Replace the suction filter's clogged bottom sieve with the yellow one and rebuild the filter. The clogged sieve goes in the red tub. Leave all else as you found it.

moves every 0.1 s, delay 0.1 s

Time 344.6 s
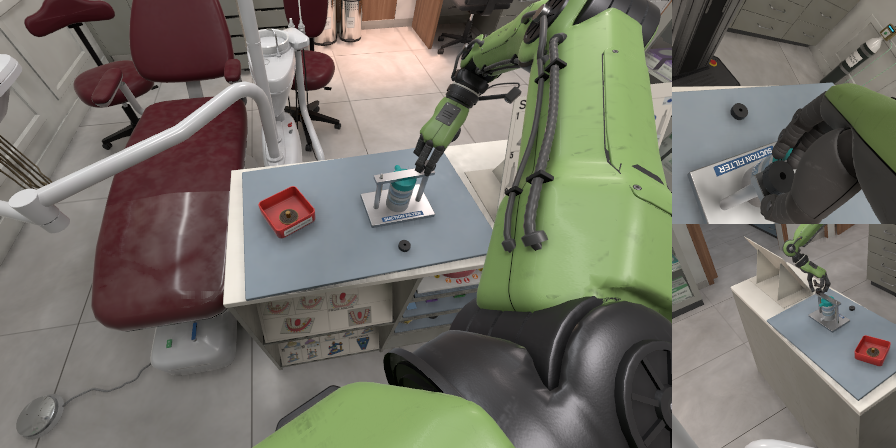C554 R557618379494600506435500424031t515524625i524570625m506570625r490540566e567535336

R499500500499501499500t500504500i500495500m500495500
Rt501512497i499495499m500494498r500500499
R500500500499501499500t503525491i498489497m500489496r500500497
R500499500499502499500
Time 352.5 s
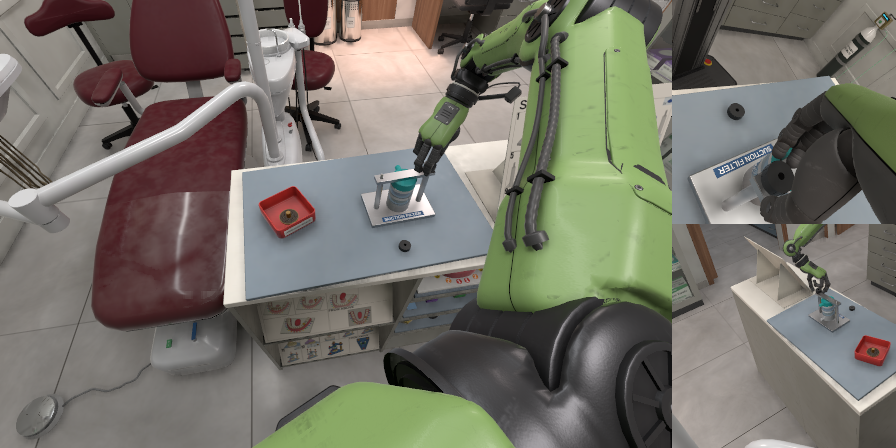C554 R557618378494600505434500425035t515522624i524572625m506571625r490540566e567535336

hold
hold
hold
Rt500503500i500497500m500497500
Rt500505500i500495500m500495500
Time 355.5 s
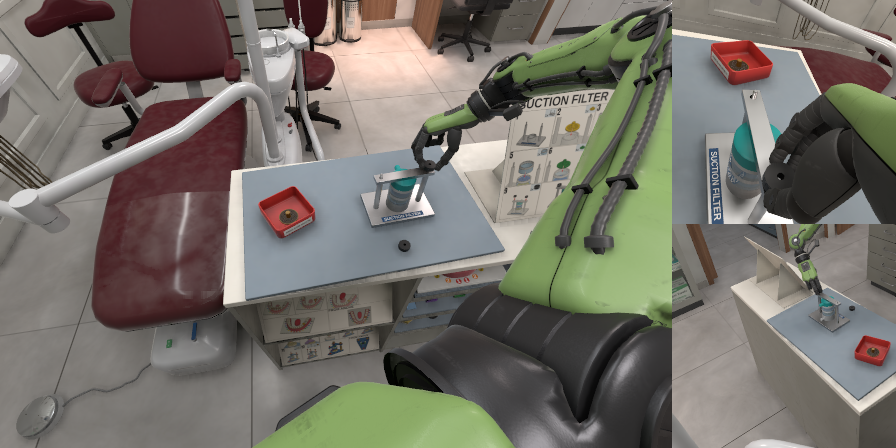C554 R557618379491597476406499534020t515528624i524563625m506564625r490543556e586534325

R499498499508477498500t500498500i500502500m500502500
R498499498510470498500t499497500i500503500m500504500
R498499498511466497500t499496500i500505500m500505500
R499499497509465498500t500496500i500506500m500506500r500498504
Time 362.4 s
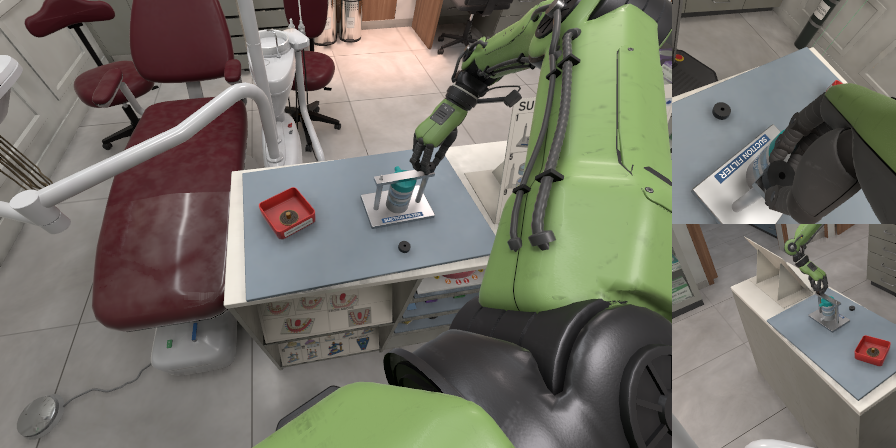C554 R557618378506600496409504458018t514530624i524563625m506564624r490541560e572532333

R500499501495534501500t503517495i498494498m500492498
R500499501493534502500t502512497i498496499m500494499r500501497
R500500502490535502500t501505499i499499500m500497500
R501500502489532503500t501504499i500499500m500498500r500501499
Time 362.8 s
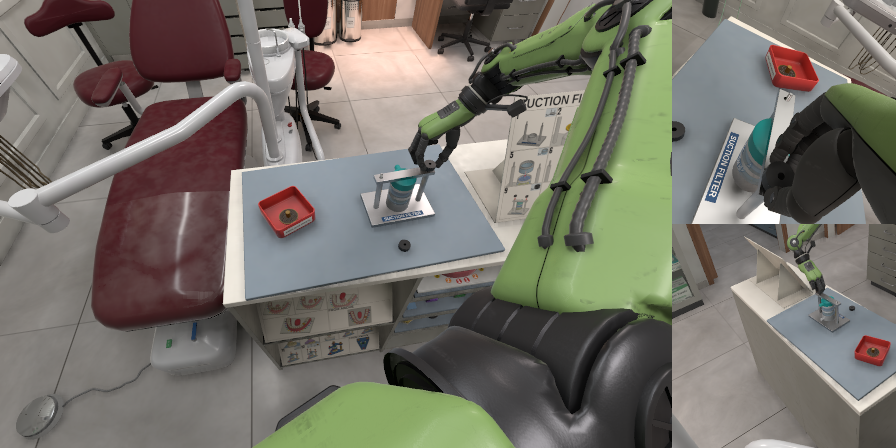C554 R557617379499599484400500510021t515529624i523564625m506564625r490542557e582532327

R501501502490526503500
R500501501494515502500m500498499r500500501
Rt501507498m500497499
Rt501509498i499497499m500496499
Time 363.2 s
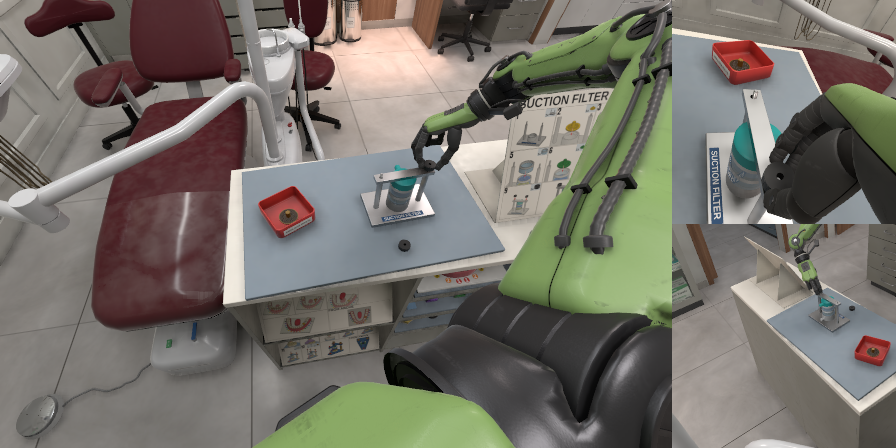C554 R557617379491597476406499534022t515528624i524564626m506565625r490542557e586534325

Rt502512497i499496498m500495498r500501499
Rt501510498i499496499
Rt500503499i500499500m500499499r500500499
R500500500501498500500t500499500i500501500m500501500r500499501
R499499499504489499500t500497500i500503500m500503500
R498498499508479497500t500496500i500504500m500504500
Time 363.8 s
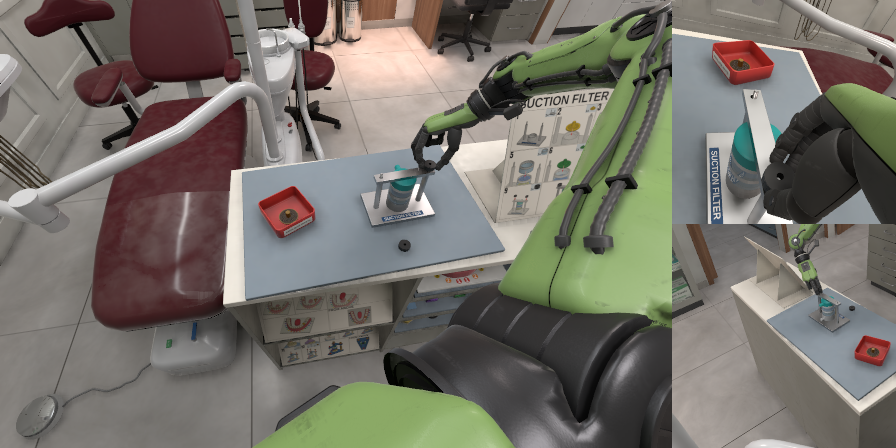C554 R557617379492597477405499530023t515527624i524565625m507565625r490542557e585533325

R498498498510470497500t500496500i500505500m500505500
R499499497510466498500t500496500i500505500m500505500r500499504
R499500498508466498500t500498500r500499505
R499500499506466498500r500499506
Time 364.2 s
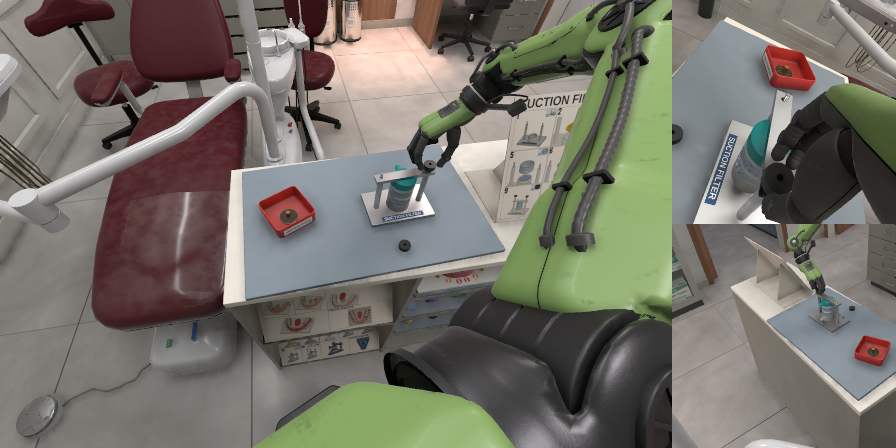C554 R557617379503600491401501485033t514523624i524571625m507571625r490541559e577532331

R499499499504466500500r500499505
R500500499503467502500
R501501499506469507500
R502501499507472510500r500500501
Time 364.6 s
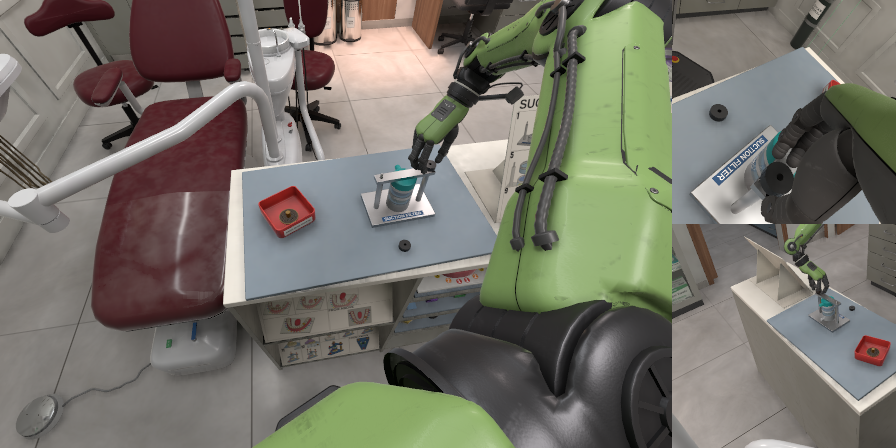C554 R557617379505600499417503444035t514522624i524572625m507572625r490540565e568533335

R502501498505483507500t501500500
hold
hold
R500499500
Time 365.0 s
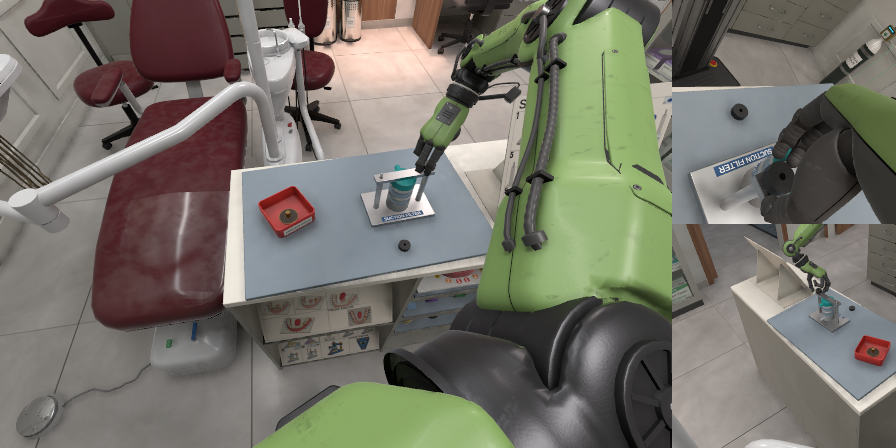C554 R557618378494600505435500424035t515522624i524572625m507572625r490540566e567535336

Rt500503500i500496500m500497500
Rt500504500i500495500m500496500
hold
Rt500503500i500495500m500496500
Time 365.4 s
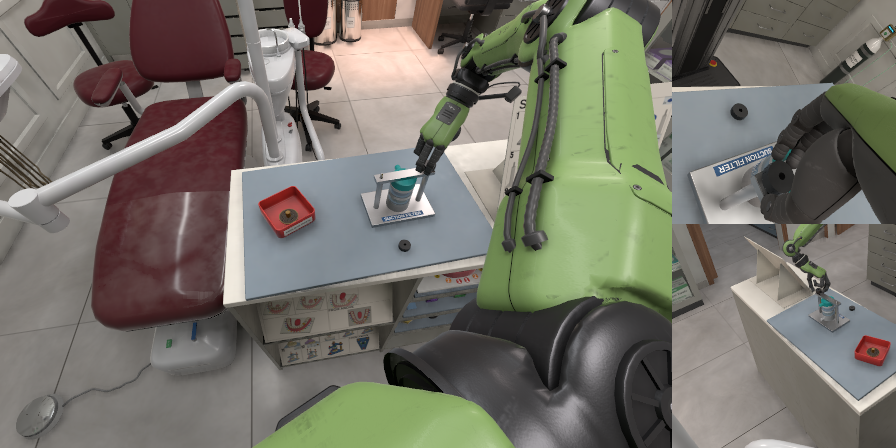C554 R557617379494600505435500424029t515525624i524568625m507569625r490540566e567535336

R499500500500501499500t500503500m500496500
Rt500503500
R500500500499501499500t500499500i500499500m500501500
R500500500499502499500t501517495i499491497m499493497r500500499
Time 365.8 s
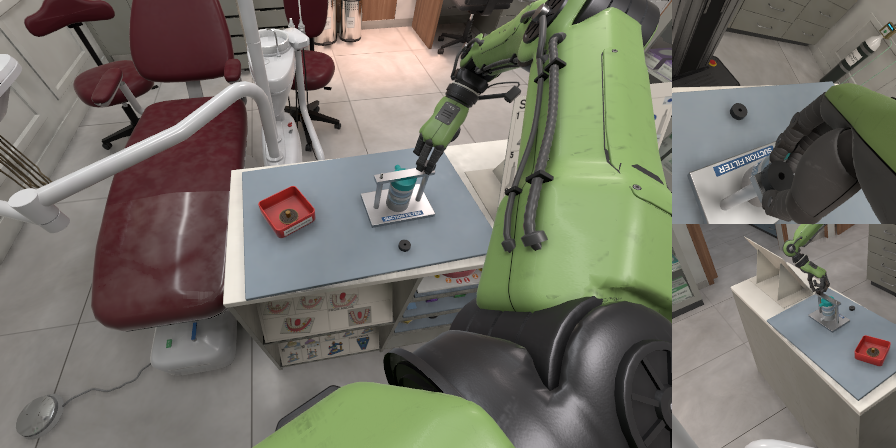C554 R557617379495600505434500425023t515527624i524565626m507565625r490540566e567535336

R500500500499504498500t503533486i497482493m499485493r500500497
R499500500497511495500t505539481i497479491m499482491
R498499500495520492500t505534485i497481493m499485494r500500497
R498499500495528493500t505527490i498484495m499488496r500500497
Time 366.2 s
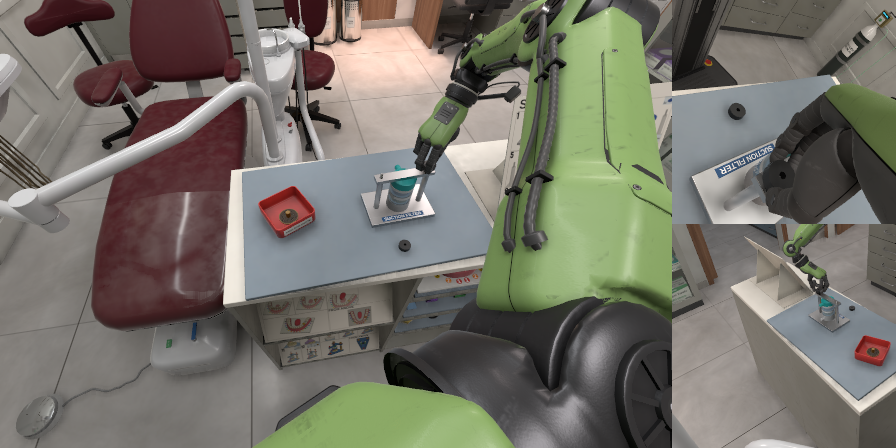C554 R557618379501600501425502434018t514530623i524563625m506563623r490540563e567534335

R499499500496533496500t505522492i497487496m500491497
R500499500496534499500t504518494i498490497m501494498r500500497
R500499501495533501500t503514496i498492498m500496499r500501497
R501499501493534502500t503512497i499493498m500497499
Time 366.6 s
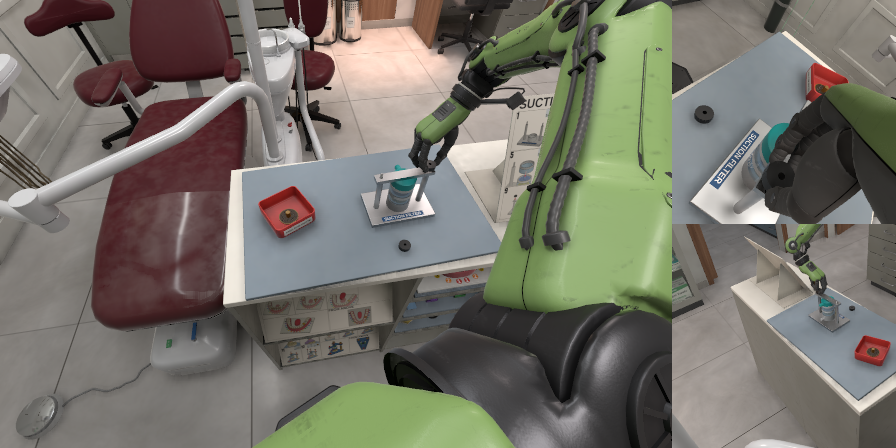C554 R557617379505600492403503477019t514529624i524563625m506563624r490540560e577532330

R501500501491535502500t503511497i499493498r500501498
R501500502490532503500t502506498i499495498m500499500r500501498
R501500502490526503500t502508498i499494498
R500500501494515502500t502510498m500498500r500501499
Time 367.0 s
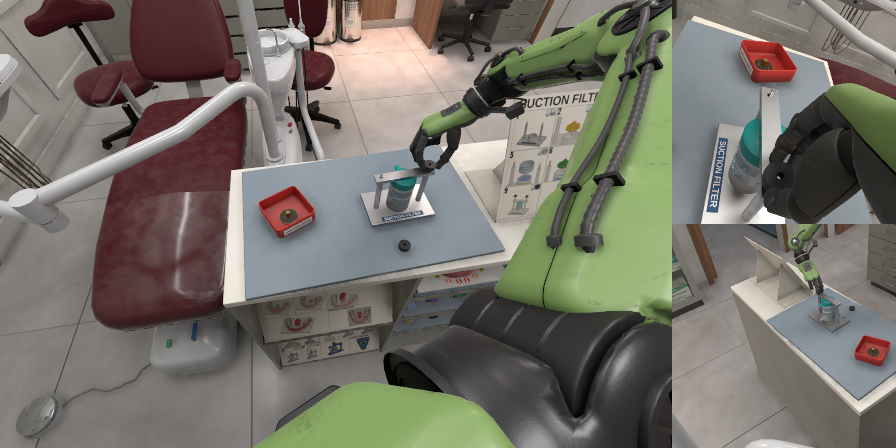C554 R557617379495598480402500521020t515528624i524564626m506563624r490541557e584533326

R499500500498505501500t503515496i499491498m500495499r500501499
R499499500t503518495i498490497m500494498
R499499500500500500500t503519494i498490497m500494498
Rt503516495i498491497m500496498
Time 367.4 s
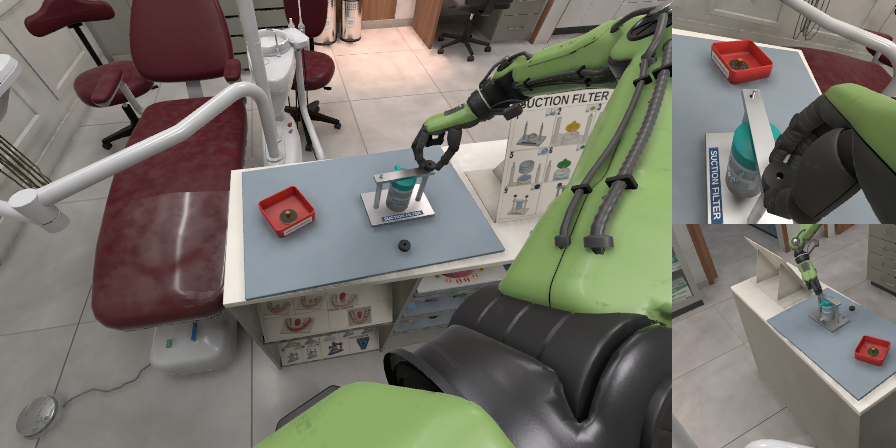C554 R557618379491597476406499534020t515528624i524563626m506563624r490543556e586534325

Rt503515496
Rt503516496i499491497
Rt501509498i500495499m500498500
Rt500501500i500499500m500499500
R499499499502495499500t500499500i500502500m500501500
R499498498506484498500t500498500i499503500m500503500
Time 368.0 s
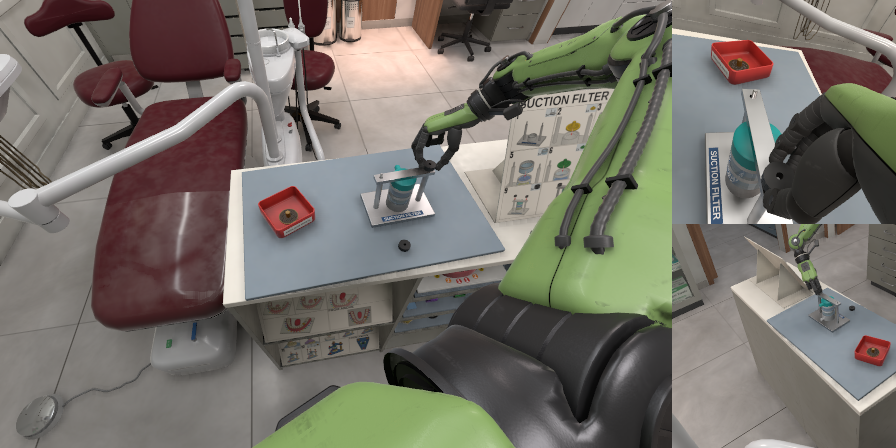C554 R557617379491597476406499533021t515527624i524564626m506563624r490543556e585534325

R498498498509475497500t500497500i499504500m500504500
R498499498511468497500t500495500i500507500m500506501r500499502
R499499497510465498500t500496500i500505500m500505501r500499505
R500500498507466498500m500504501r500497506
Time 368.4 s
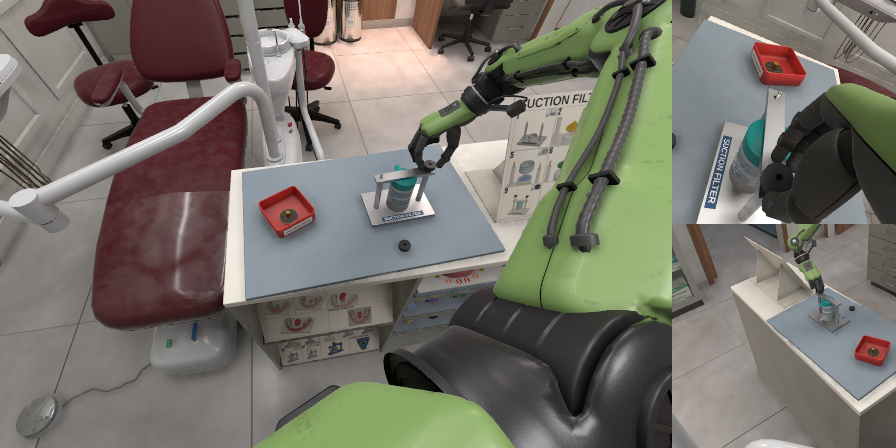C554 R557617379501599487400501499029t515524624i523569626m506567624r490543556e580532328

R499500498505467499500r500498506
R499500499503467501500r500499505
R500500499504467503500m500501500r500500504
R502501499506469508500
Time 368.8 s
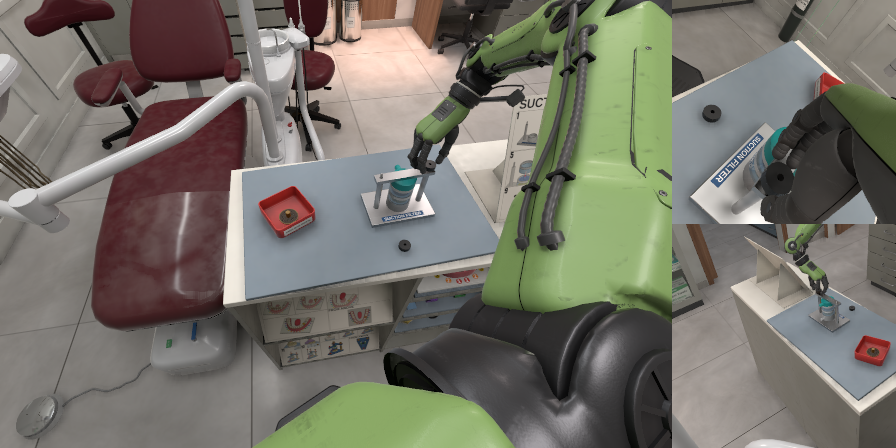C554 R557617379505600498417503445034t515522624i523572626m506571625r490540564e568533335

R502501499507477510500
R501500499504489506500
R500500499501497501500
R500500500
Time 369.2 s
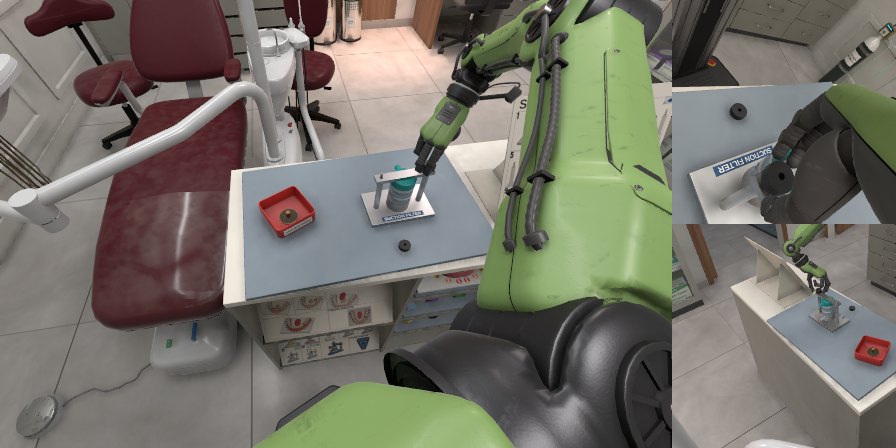C554 R557617379494600506435500424035t515522624i523572626m506572625r490540566e567535336

hold
Rt500505500i501493500m500495500
hold
Ri500493499m500495500
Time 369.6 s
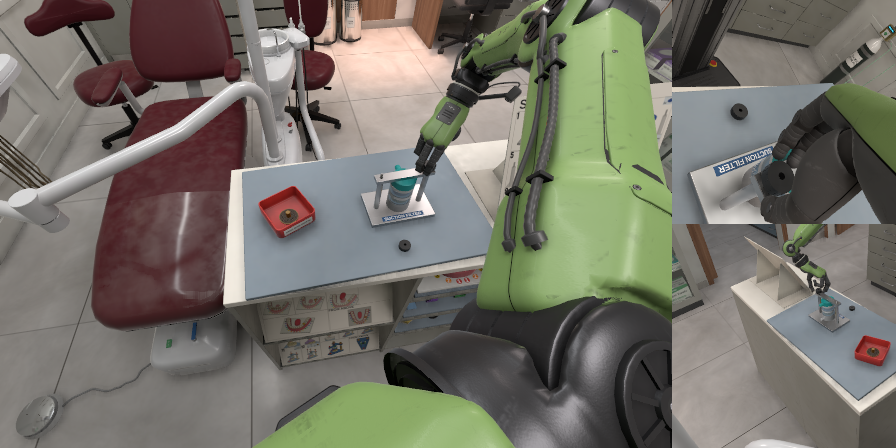C554 R557617379494600505435500424030t515524624i524568626m506569625r490540566e567535336

R499500500500501499500t500504500m500496500
Rt500502499i499497499m500499499
R500500500500501499500t501514496i499491498m500493497r500501498
R500500500499502499500t502521493i498487496m500490495r500500497
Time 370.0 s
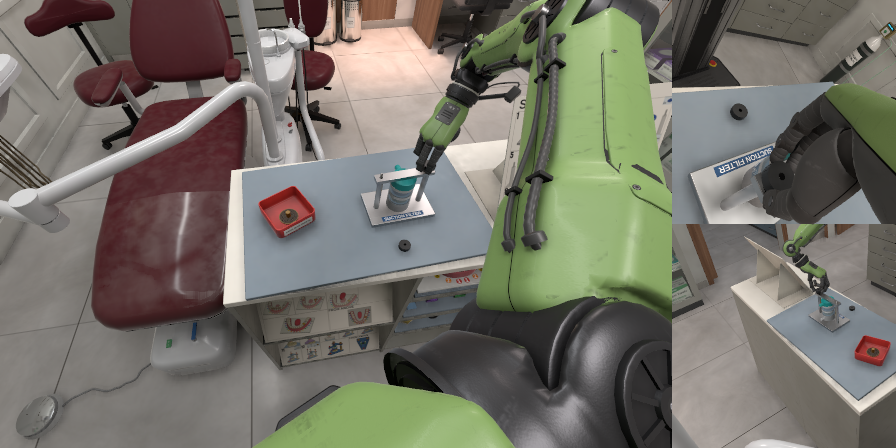C554 R557617379495600505434500425023t515528624i524565625m506566625r490540566e567535336

Rt503522493i498487496m500489496
R499499500498506497500t503524491i498486495m499488495r500500497
R498499501496515493500t503523492m499489496r500500497
R498499501495524492500t503521493i498488496m499490496
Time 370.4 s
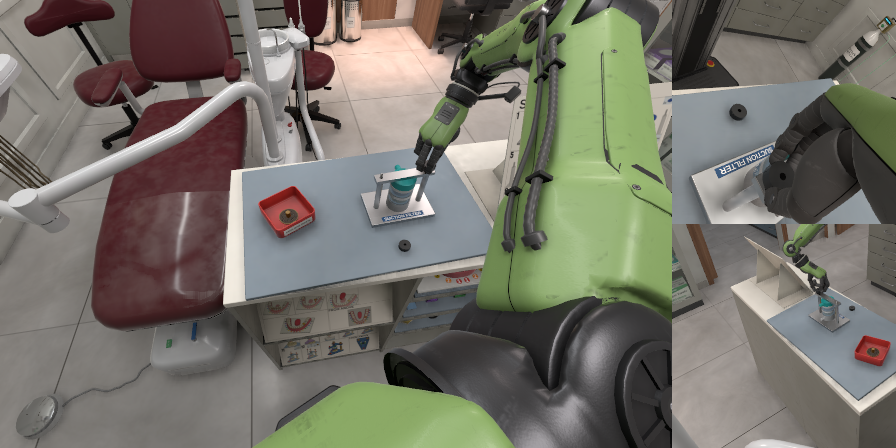C554 R557618378498600503430501428019t515530623i524563625m506565624r490540563e567534336

R499499501496530494500t502518494i498490497m500492497r500501497
R500499501496533497500t502515495i498491497m500494498
R500499501496534500500t502513496i498492497m500495498r500501497
R500499501495534502500t502511497i498493498m500496499
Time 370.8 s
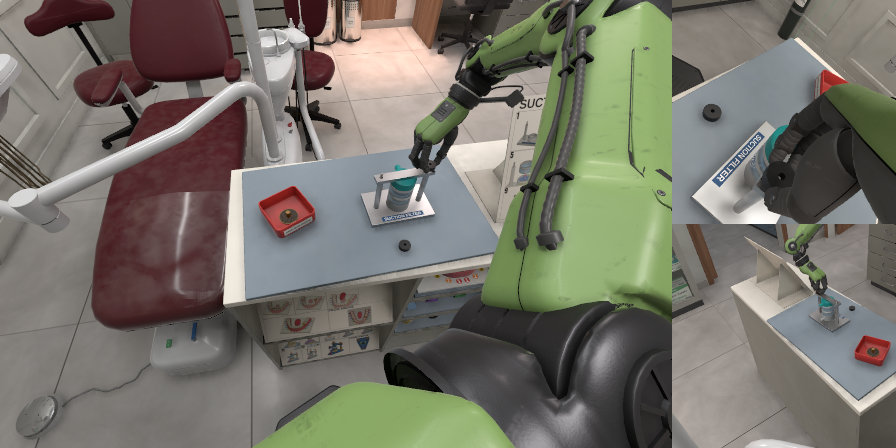C554 R557617379506600495407504463019t515530624i524563625m506564624r490541559e572532333

R501499502492535502500t502509497i499494498m500497499r500501498
R501499502490534502500
R501500502490530503500t501511497i499492498m500496499r500501499
R501500502492522503500t501515496i498491497m500494498r500501499
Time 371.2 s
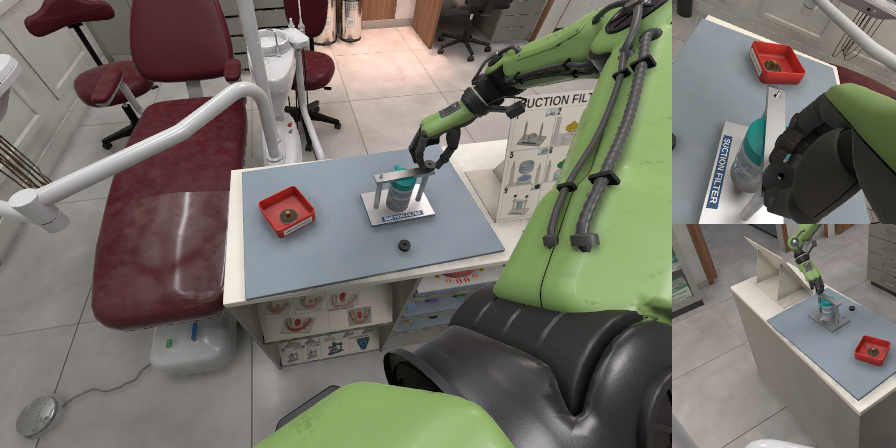C554 R557618379496598480402500520020t515529623i524563625m506564624r490542556e585533326

R500499501496511501500t502519494i498489496m500493498
Rt502520494i498488496m500492498
Rt503522492i498487495m500491497
Rt503524492m500491497
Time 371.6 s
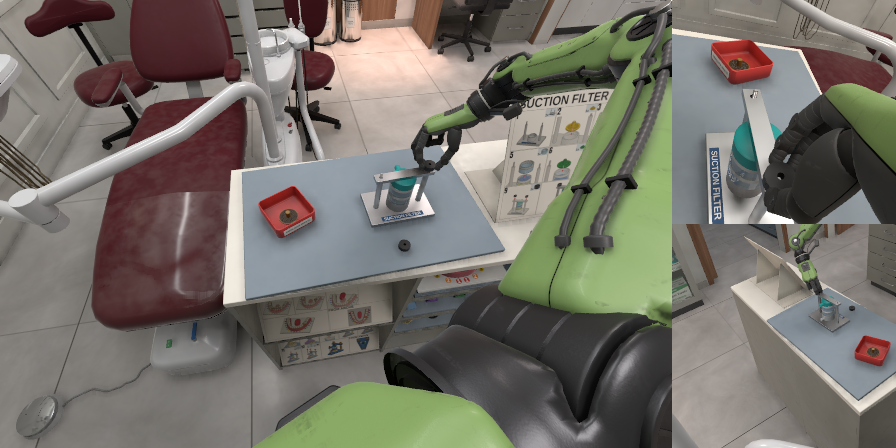C554 R557618379491597476406500534019t515529624i525562625m506564624r490543556e586534325

Rt503523492m500492497
Rt502521493i497489496m500493497
Rt501515495i498492497m500495498
Rt500505499i499497499m500498500
R500499500501497500500t500499500i501501500m500501500
R499498499505488499500t500498500i500502500m500502500
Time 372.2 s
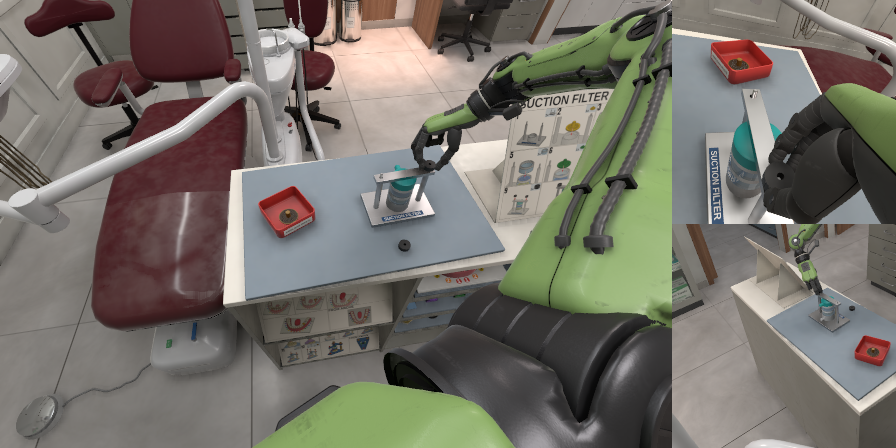C554 R557617379491597476406499533021t515528624i525563625m506564624r490543556e586534325

R498498498508478498500t500497500i500503500m500503500
R498498497510470497500t500496500i500504500m500504500
R499499498510466497500t500495500i500507500m500505501r500498504
R499500498508465498500i499505500r500499505
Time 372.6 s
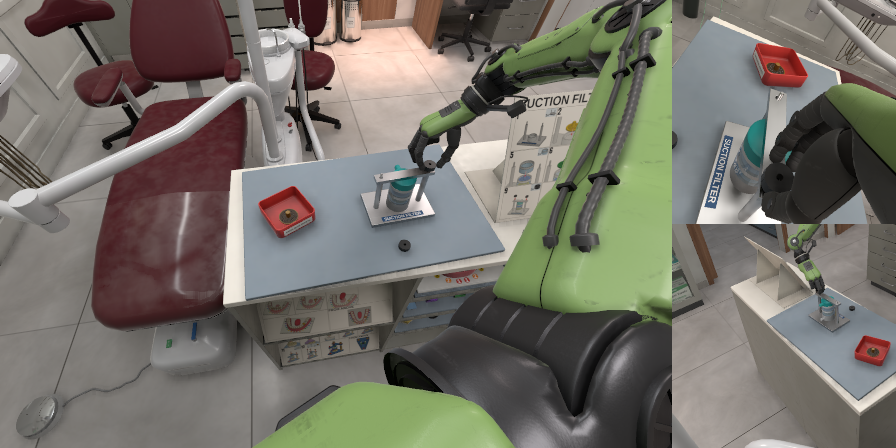C554 R557617379501599487400500498028t515524624i525567625m506568624r490543556e581532328

R499500498506466499500t500498500r500499505
R499499499504467500500i499501500m500501500r500499506
R500500499503467502500m500501500r500499505
R501501499505468506500r500499504
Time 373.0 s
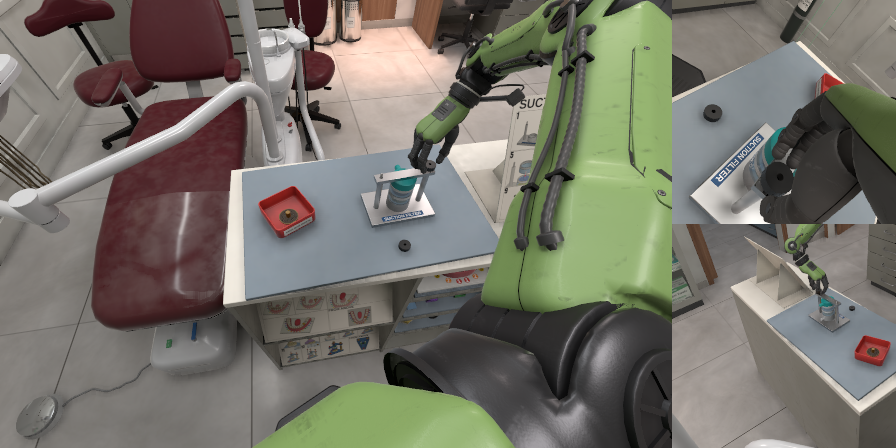C554 R557617379504600499417503444035t515522624i524571625m506571625r490541564e568533335

R502501499507472510500
R502501499505484507500
R501500499502495503500
hold
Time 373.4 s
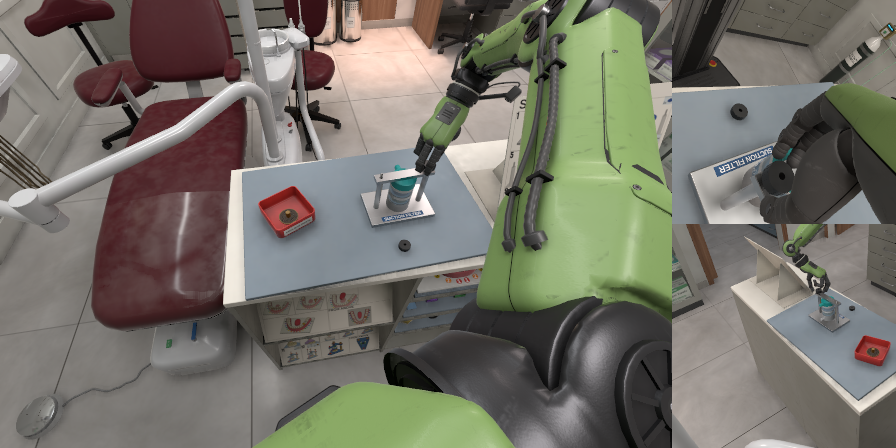C554 R557617379494600505435500424035t515522624i524571625m506571625r490540566e567535336

hold
Rt500503500i500496500m500496500
Rt500504500m500495500
R500500500500501499500i500495500m500495500
